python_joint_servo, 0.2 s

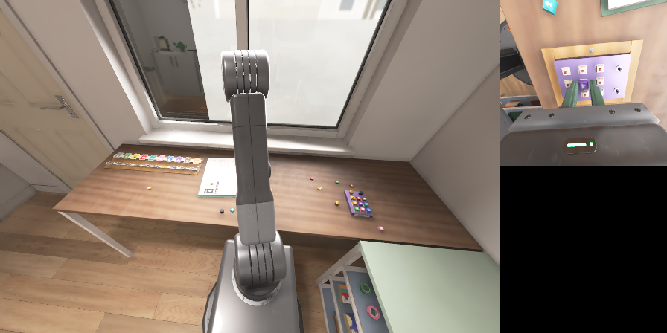R joints -13 43 120 0 17 -77, 384 9 39, 0 0 -100, 100 0 0, 22. Torso joints 434. Base. Camera -87 8 739, 71 7 -70, 10 -100 0
arm.servo_j([-0.229, 0.754, 2.086, 0.001, 0.305, -1.345])
arm.gripper.move(0.022)
torso.move(0.434)
base.move(0.000, 0.000, 0.000)

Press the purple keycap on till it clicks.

arm.servo_j([-0.229, 0.728, 2.084, 0.001, 0.333, -1.345])
